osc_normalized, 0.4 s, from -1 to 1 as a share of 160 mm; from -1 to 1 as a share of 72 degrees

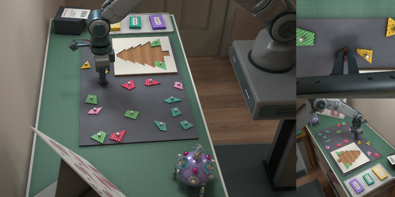R 661 18 29, 0 -1 -100, 12 -99 1, 9. Camera 600 1119 924, -7 -74 -67, -100 7 3

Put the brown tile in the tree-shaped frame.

[-0.062, -0.039, 0.175, 0.000, 0.000, 0.033, 0.89]
